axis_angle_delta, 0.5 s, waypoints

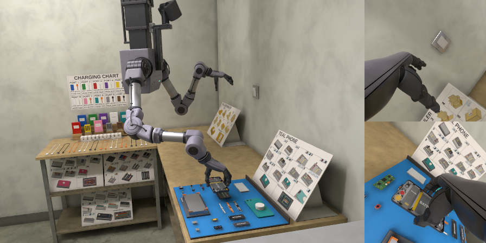R 469 -468 82, 0 0 -100, 93 37 0, 69, tips 15 3 124, 24 88 125, 5 88 125, -14 87 122, -36 83 110. L 480 345 444, 35 24 -91, -94 1 -35, 96, tips 15 12 123, 26 -105 124, 5 -106 125, -16 -106 122, -40 -102 103. Base. Camera 554 -1721 665, -18 96 -22, 98 17 -5

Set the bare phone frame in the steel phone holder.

right position: -8.0 -7.8 -1.2; rotation: 0.93 0.36 -0.12 0.2; gripper: 5.5; thumb: 0.1 1.5 0.0; index: -0.1 -0.9 0.0; middle: 0.0 -0.5 0.0; ring: 0.0 -0.2 0.0; little: 0.0 0.0 0.0
left position: 0.0 0.0 0.0; rotation: 0.89 -0.09 0.44 0.1; thumb: 0.0 0.0 0.0; index: 0.0 0.0 0.0; middle: 0.0 0.0 0.0
base: 0.0 0.0 0.0
